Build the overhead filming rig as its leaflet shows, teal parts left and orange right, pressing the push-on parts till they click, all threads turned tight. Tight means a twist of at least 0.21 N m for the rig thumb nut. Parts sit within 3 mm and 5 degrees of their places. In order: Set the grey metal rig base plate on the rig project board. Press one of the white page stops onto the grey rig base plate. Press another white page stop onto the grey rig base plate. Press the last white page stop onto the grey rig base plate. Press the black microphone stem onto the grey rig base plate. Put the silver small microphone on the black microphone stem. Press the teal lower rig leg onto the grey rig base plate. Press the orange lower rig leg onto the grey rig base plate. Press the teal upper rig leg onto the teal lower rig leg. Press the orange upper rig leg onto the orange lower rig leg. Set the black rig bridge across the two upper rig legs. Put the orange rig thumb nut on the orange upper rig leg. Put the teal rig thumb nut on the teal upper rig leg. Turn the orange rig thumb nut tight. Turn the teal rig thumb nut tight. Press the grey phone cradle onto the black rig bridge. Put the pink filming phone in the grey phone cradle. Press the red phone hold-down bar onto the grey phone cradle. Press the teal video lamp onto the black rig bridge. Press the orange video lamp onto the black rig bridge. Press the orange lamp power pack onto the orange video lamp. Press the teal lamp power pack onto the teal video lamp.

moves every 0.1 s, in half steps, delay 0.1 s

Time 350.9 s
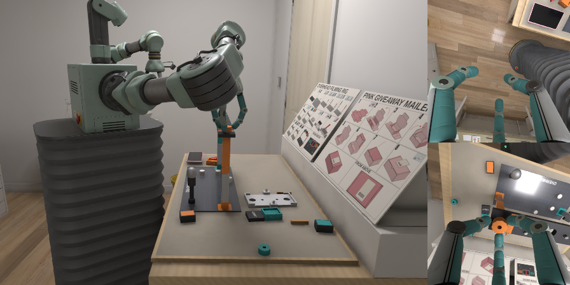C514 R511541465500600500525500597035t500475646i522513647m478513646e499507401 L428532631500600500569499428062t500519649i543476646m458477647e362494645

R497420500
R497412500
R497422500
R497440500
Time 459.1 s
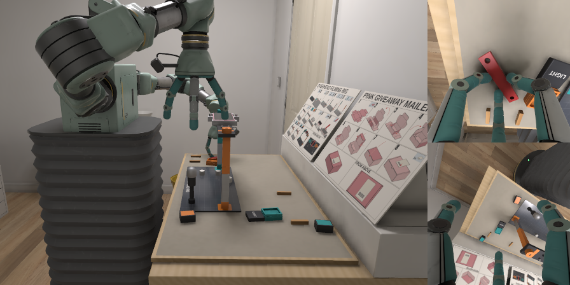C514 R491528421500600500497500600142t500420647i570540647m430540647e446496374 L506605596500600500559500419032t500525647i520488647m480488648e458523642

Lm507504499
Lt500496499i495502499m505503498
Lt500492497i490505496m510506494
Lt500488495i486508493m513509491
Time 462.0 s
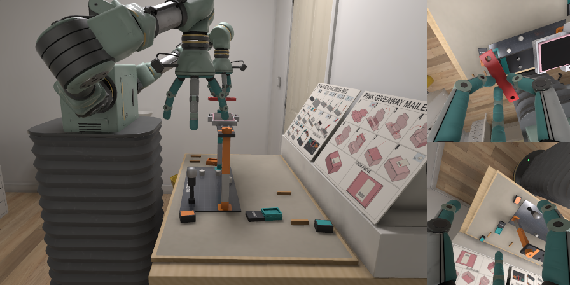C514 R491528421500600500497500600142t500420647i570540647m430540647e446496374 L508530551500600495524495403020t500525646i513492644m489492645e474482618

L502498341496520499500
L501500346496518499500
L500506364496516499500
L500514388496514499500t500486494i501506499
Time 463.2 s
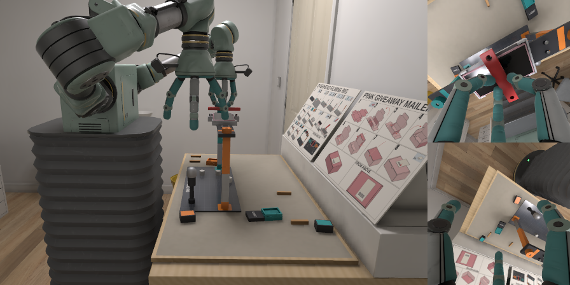C514 R491528421500600500497500600142t500420647i570540647m430540647e446496374 L509534512499600492508492401020t500525646i514493645m489492646e492482585

hold
L497498506
hold
hold
hold
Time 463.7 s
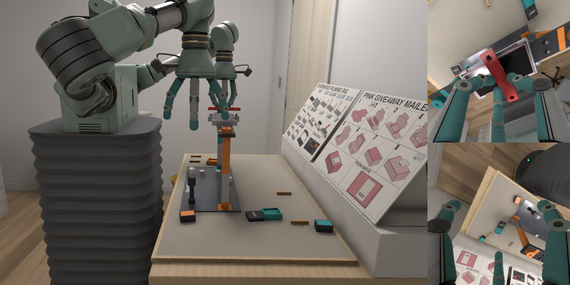C514 R491528420500600500498500600142t500420647i570540647m430540647e446496374 L509534512499600491508492401020t500525646i514493645m489492646e492482585

hold
L495504506499500504500
L495510509499500507500
L496514510499500507500
L496516507
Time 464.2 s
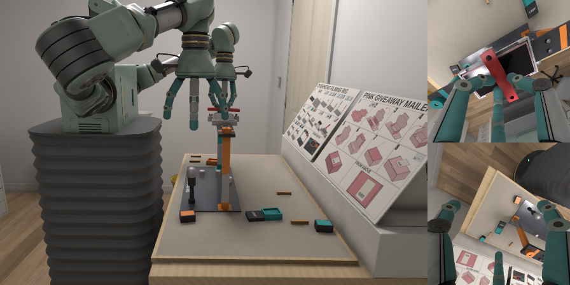C514 R491528420500600500497500600142t500420647i570540647m430540647e446496374 L509535513497600491508491401020t500525646i514493645m489492646e492483586

L496516504500500503500
L497514503
L497514503
L497512503
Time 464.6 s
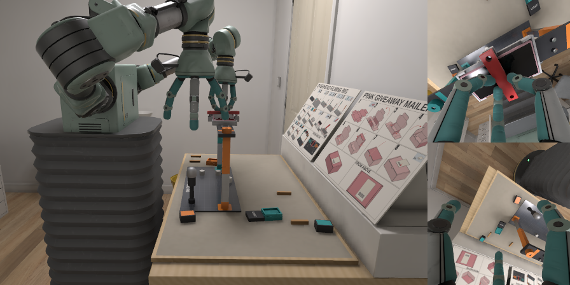C514 R491528421500600500497500600142t500420647i570540647m430540647e446496374 L509538513495599491508492401020t500525646i513493644m489492646e493485586

L497512503
hold
hold
hold
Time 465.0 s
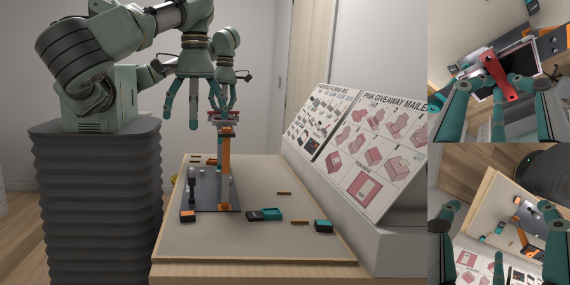C514 R491528421500600500497500600142t500420647i570540647m430540647e446496374 L509538513496599491508491401020t500525646i513493644m489492646e493486587

hold
L497500503
L497492503
L499490499509502502500
L500490497514504502500
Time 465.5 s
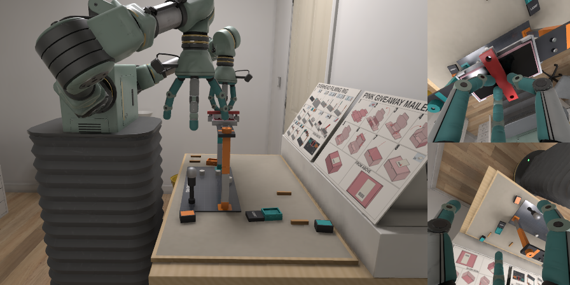C514 R491528420500600500497500600142t500420647i570540647m430540647e446496374 L509538513495599491508491401020t500525646i513493644m489492646e493485587

hold
L497498497507502501500
L496504502
L497508503
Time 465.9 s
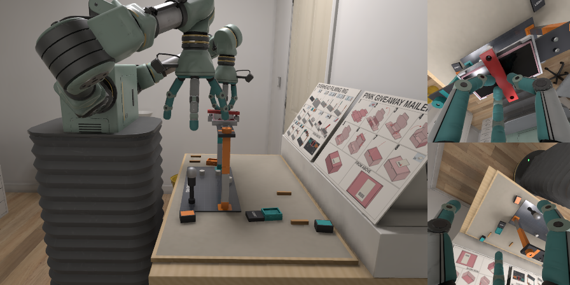C514 R491528420500600500498500600142t500420647i570540647m430540647e446496374 L509537513494600497506498400020t500525646i514492645m489492646e493483582

L499510504
L497510503
hold
hold
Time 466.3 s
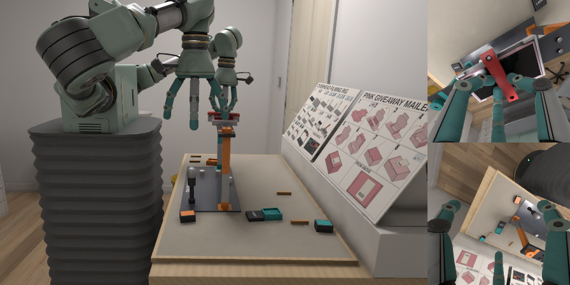C514 R491528421500600500497500600142t500420647i570540647m430540647e446495374 L509539513494600497506498400020t500525646i514493645m489492646e493484582

hold
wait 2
L497500503t500493498i500503500m503505498
Lt500499500i499500500m501500500
Lt500501500i501499500m499499500
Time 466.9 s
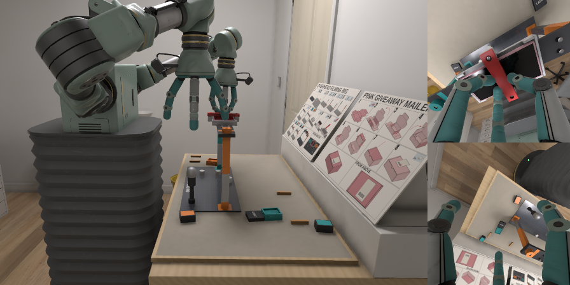C514 R491528420500600500497500600142t500420647i570540647m430540647e446496374 L509539513494600497506498400021t500526646i514492645m489492646e493484582

Lt500503500i503499500m497499500
hold
L499500501
hold
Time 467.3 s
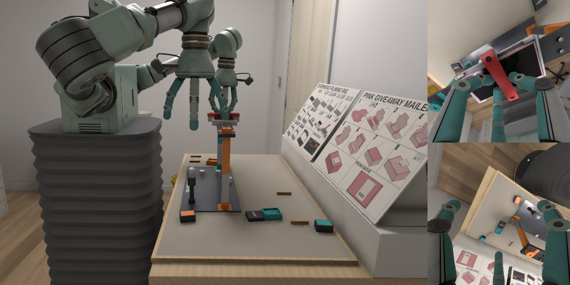C514 R491528421500600500497500600142t500420647i570540647m430540647e446496374 L509540513494600497506498400026t500529646i516491645m487490646e493484582

Lt500499500i504498501m494497500
Lt500498500i504497501m492497500
Li504497501
Lt500498500i504497501
Li504498501
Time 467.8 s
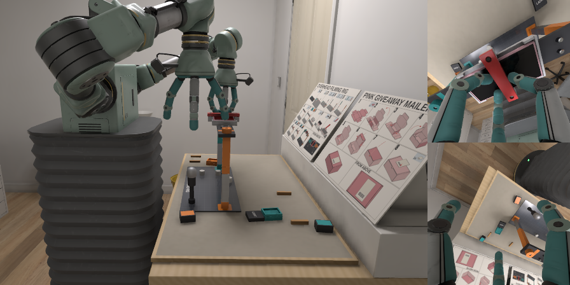C514 R491528420500600500497500600142t500420647i570540647m430540647e446496374 L509540513494600497506498400032t500527646i518490645m480488646e493484582

L497492503i504498501
L497480503t500499500
L497472500
L495472493t500498499i499500500
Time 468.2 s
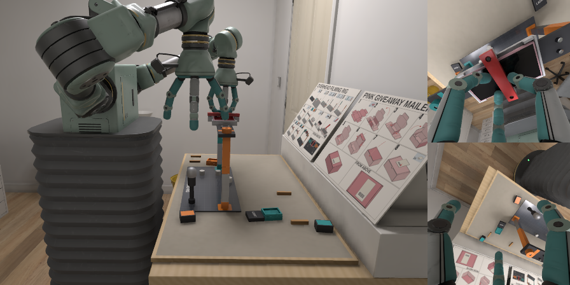C514 R491528420500600500498500600142t500420647i570540647m430540647e446496374 L509539513494600497506498400035t500527647i522488646m479487646e493484582

L498480482t500499500
L499490472i499500500
L500502470i501500501
L499512480t500501500
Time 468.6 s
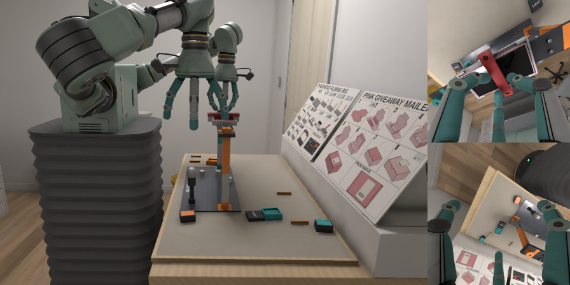C514 R491528421500600500497500600142t500420647i570540647m430540647e446496374 L509535510494600497506498400034t500525646i521488646m479487646e493481579

L498518490m499500500
L497520500
L496522502
L496526502
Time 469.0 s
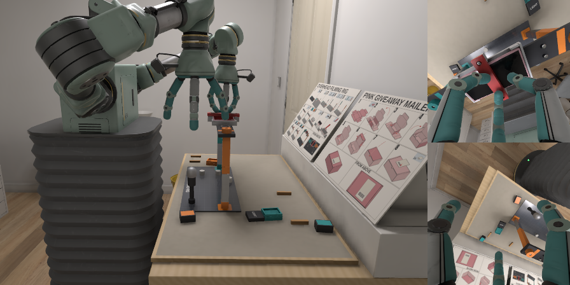C514 R491528421500600500498500600142t500420647i570540647m430540647e446495374 L510537507495600497507498400035t500526646i521487645m478487646e493482577

L494532500i503500502m500499501
L496536499i503499503
L494536500i504500504
hold
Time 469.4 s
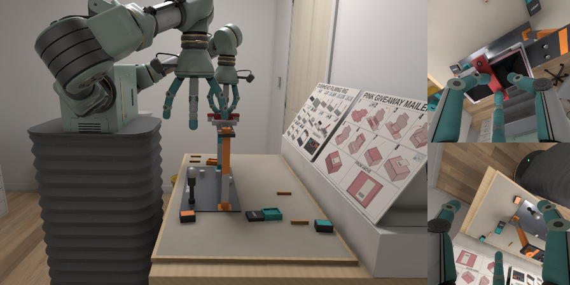C514 R491528421500600500497500600142t500420647i570540647m430540647e446496374 L510537508496600498507498400035t500526646i521487644m478487645e494482577

L497528500i504500505m499499502
L497516500
L497504500i505499506m499499503
L494492500499502504500
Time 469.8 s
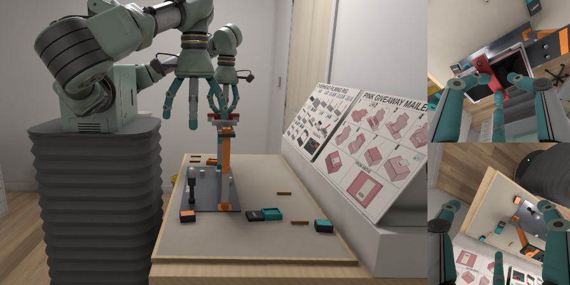C514 R491528421500600500497500600142t500420647i570540647m430540647e446496374 L510537508496600498507498400035t500526646i521487644m478487646e493482576

L494478500m499499502
L494464500i507500504m499500500
L494460503m500501499
Li499500498
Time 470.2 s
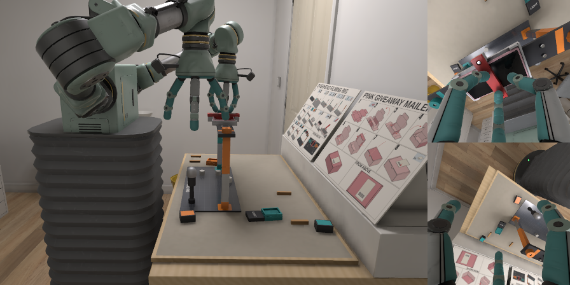C514 R491528420500600500498500600142t500420647i570540647m430540647e446496374 L510535507494600498506499400039t500526646i525487650m477486648e493480576

Li496500497
Li496500497
hold
hold
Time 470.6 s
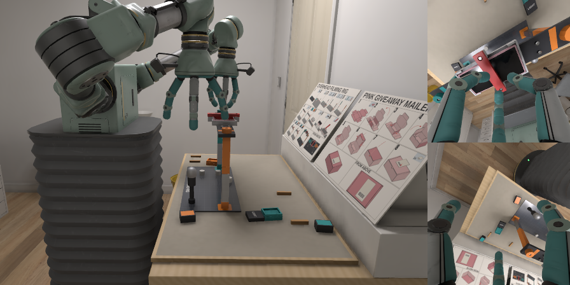C514 R491528421500600500498500600142t500420647i570540647m430540647e446495374 L509531507494600498506498400037t500526646i523487647m477487647e492478576

R507508507500494500500t500504500i496498500m504498500 L495498517
R516520515500484500500t500512500i490494500m511494500 L490496537
R535540527500466500500i490494500m510494500 L482494573
R554560539500450500500t500509500i491494500m509494500 L474494604501500499500
